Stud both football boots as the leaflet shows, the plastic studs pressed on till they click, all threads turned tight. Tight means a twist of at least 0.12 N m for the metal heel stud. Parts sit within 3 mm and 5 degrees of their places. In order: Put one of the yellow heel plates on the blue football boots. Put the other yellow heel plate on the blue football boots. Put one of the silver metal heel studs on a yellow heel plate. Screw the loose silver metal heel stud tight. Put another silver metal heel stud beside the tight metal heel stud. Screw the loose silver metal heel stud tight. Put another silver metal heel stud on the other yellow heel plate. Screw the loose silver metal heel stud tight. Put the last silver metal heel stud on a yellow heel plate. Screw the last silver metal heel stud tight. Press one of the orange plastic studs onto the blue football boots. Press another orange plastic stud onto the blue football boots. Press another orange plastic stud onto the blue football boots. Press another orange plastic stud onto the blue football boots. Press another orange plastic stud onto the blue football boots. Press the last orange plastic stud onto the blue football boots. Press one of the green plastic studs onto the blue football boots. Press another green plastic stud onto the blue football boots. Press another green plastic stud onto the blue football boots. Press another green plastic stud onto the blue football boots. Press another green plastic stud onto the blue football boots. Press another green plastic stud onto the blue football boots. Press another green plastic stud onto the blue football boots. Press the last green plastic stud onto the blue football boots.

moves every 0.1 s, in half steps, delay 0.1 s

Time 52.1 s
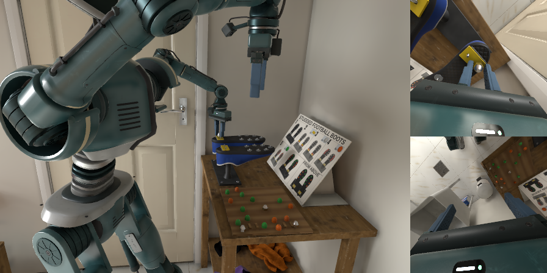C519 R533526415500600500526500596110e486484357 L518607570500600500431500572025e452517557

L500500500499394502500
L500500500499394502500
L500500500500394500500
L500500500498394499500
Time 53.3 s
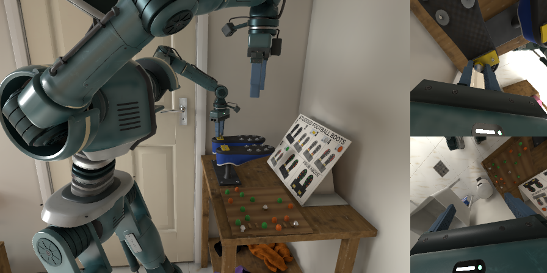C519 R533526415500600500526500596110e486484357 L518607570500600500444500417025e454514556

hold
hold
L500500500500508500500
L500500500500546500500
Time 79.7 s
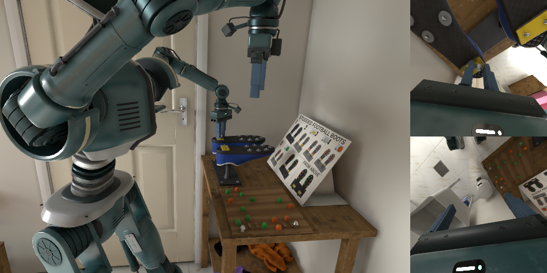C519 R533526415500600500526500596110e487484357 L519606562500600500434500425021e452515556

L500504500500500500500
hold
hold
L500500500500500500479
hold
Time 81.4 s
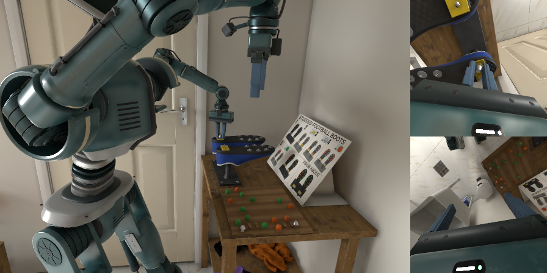C519 R533526415500600500526500596110e487484357 L519607562500600500412500547017e452517557

L502500501501606498500
L502500501501604498500
L502500501501606498500
L502500501501606498500
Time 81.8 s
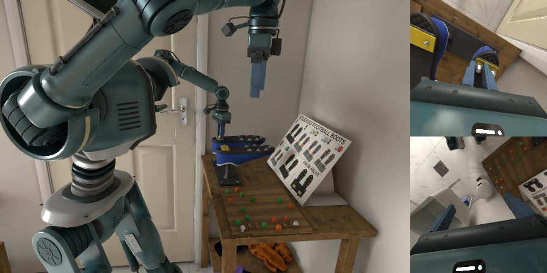C519 R533526415500600500526500596110e487484357 L519607562499600500472500596017e452518557

L502500501501606498500e496506501
L502500499501606498500
L501500498501606498500
L501500498501606498500
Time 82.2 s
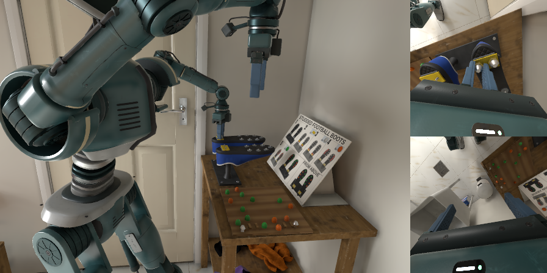C519 R533526415500600500526500596110e487484357 L519607562499600500550500586017e452518557

L501500498501606498500e496506501
L501500498501606498500
L501500498501606498500
L501500498501606498500
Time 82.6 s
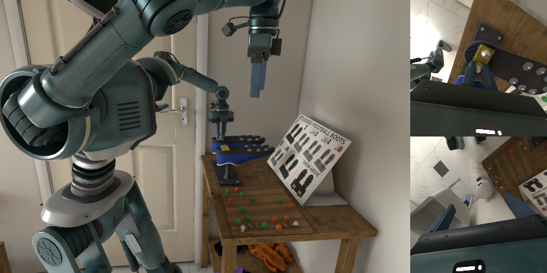C519 R533526415500600500526500596110e487484357 L519607562500600500597500523017e451519557

L501500498501606498500e496508501
L501500498501606498500
L501500498501606498500
L501500498501606498500
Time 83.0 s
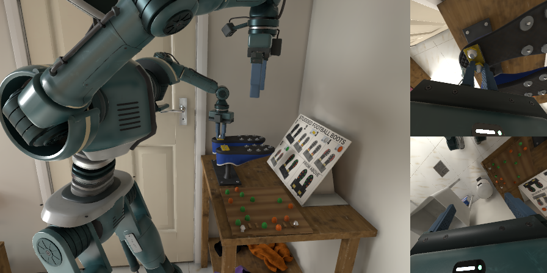C519 R533526415500600500526500596110e487484357 L519607562500600500584500446017e451520557

L501500498501598498500
L501500498501560498500
L500500500500522500500
hold
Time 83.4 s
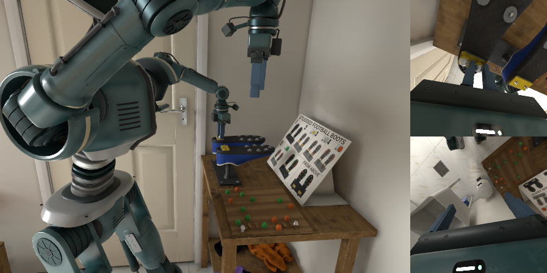C519 R533526415500600500526500596110e486484357 L519607562500600500533500406017e451520557

hold
hold
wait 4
L498500499500500500510
L498500501500500500504
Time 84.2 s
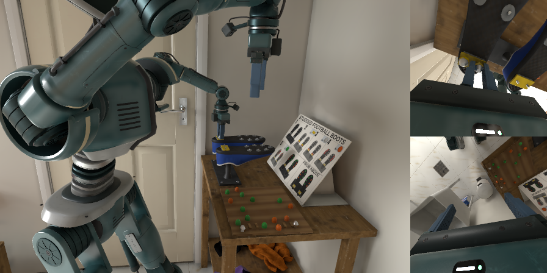C519 R533526415500600500526500596110e486484357 L519607562500600500531500405017e451520557

L499500502
hold
L500494500
L500482500
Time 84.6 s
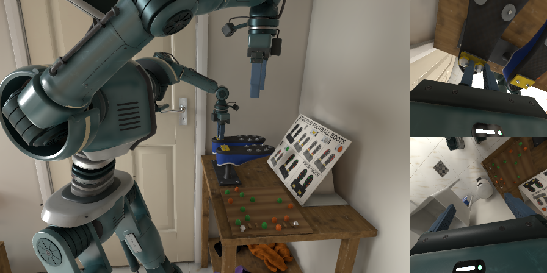C519 R533526415500600500526500596110e486484357 L519607562500600500531500405021e451520557

L500480500498476499500e492502500
L498490499498432499500e494504500
L500500500500404500500e500500500
L500502500499396502500
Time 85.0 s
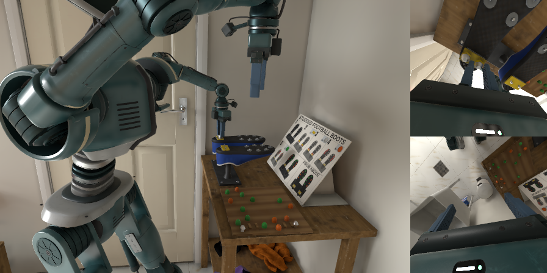C519 R533526415500600500526500596110e487484357 L519604562500600500553500415021e449520557

L500500500499394502500
L500498500500394500500
L500500500500394500500e500500500
L500500500498394499500
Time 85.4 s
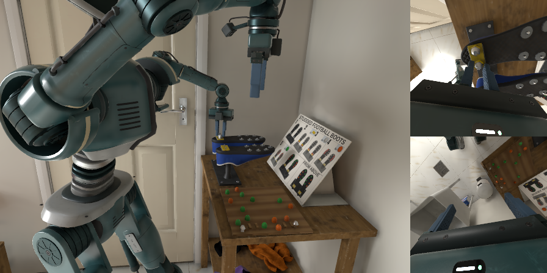C519 R533526415500600500526500596110e487484357 L519604562500600500595500469021e450519557

L500500500498394499500
L500500500499394502500
L501500498499394502500
L500500500500396500500e500500500
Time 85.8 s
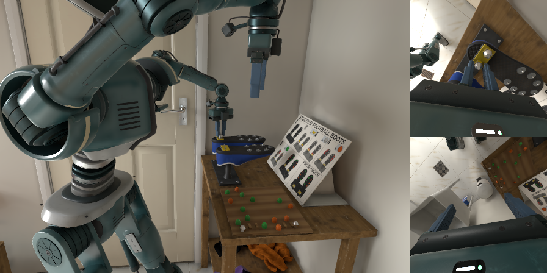C519 R533526415500600500526500596110e487484357 L519604562500600500583500556021e450518557

L500500500500396500500
L500500500498394499500
L500500500498394499500
L500500500499394502500
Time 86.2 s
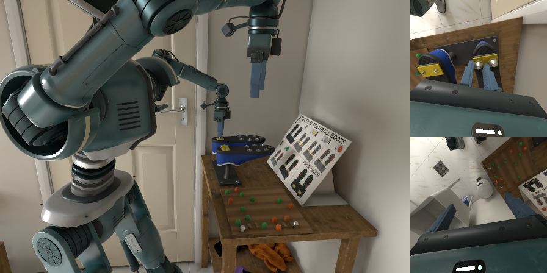C519 R533526415500600500526500596110e487484357 L519604562500600500517500598021e450517557

L500500500499394502500e500500500
L500500500500394500500
L500500500498394499500
L500500500498394499500
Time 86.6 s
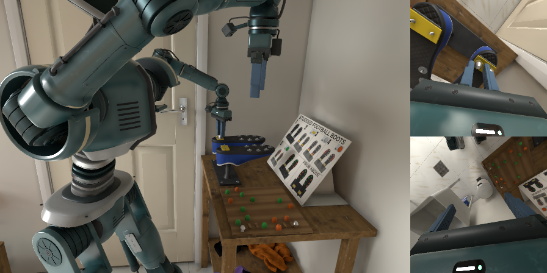C519 R533526415500600500526500596110e487484357 L519604562500600500441500581021e451516557

L502500501500394500500
L500500500499394502500e500498500
L500500500498394501500
L500500500500394500500
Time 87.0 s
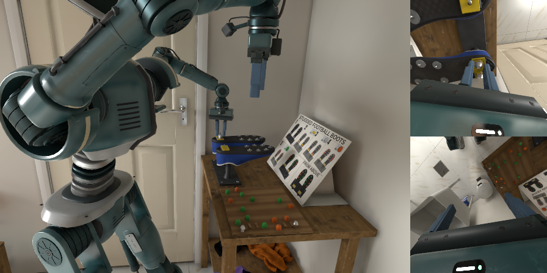C519 R533526415500600500526500596110e487484357 L519604562500600500401500513021e452515556

L500500500500394500500
L500500500500396500500
L500504500500418500500
L500514500500460500500
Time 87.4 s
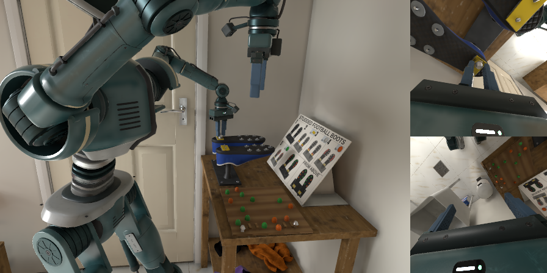C519 R533526415500600500526500596110e487484357 L519604562500600500416500446021e453513556

L500518500
L500512500
Le498508501
hold
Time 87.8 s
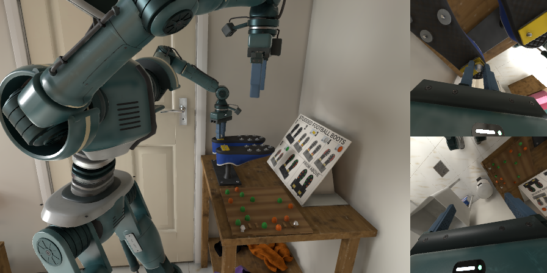C519 R533526415500600500526500596110e487484357 L519607562500600500434500425021e454514556

hold
hold
L500500500500500500479
hold
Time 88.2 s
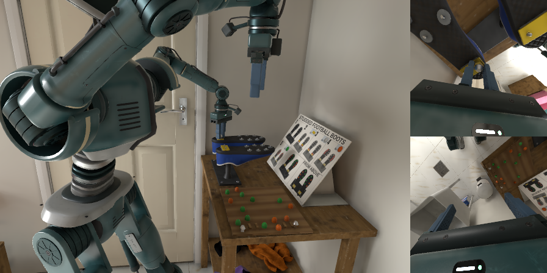C519 R533526415500600500526500596110e486484357 L519607562500600500434500425020e454514556

hold
hold
L500500500500524500500
L500500500500566500500
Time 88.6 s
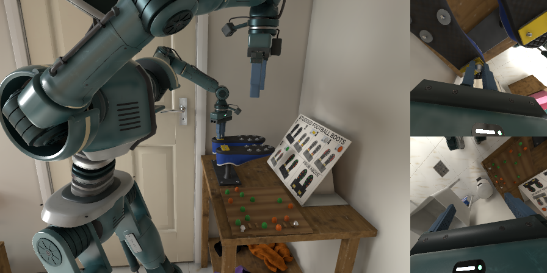C519 R533526415500600500526500596110e486484357 L519607562500600500432500427017e454514556

L500500500500596500500
L500500500501604498500
L500500500501606498500
L500500500500606500500
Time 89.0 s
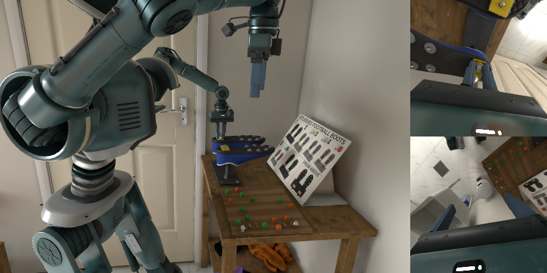C519 R533526415500600500526500596110e486484357 L519607562500600500402500478017e453515556

L500500500501606498500e493510502
L500500500501606498500
L500500500501606498500
L500500500501606498500
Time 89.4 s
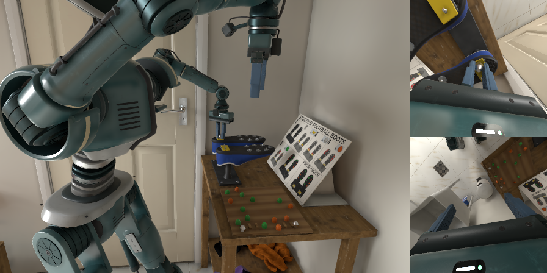C519 R533526415500600500526500596110e487484357 L519607562500600500417500555017e453516557

L500500500502606499500
L500500500502606499500
L499500502500606500500e498508501
L499500502500606500500
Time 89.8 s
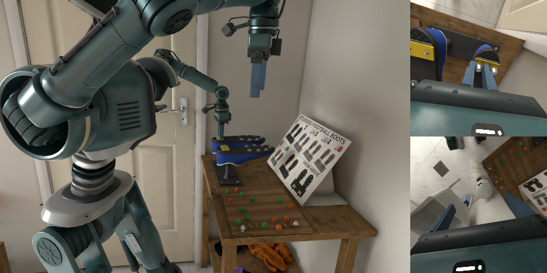C519 R533526415500600500526500596110e487484357 L519607562500600500493500600017e452517557

L499500502502606499500
L499500502502606499500
L499500502501606498500e496508501
L499500502502606499500
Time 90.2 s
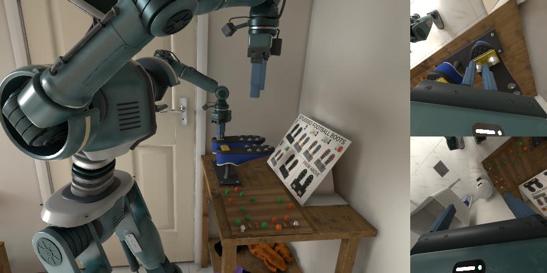C519 R533526415500600500526500596110e487484357 L519607562500600500559500581017e452518557

L499500502502606499500
L499500502502606499500
L499500502502606499500
L499500502501606498500e498508501
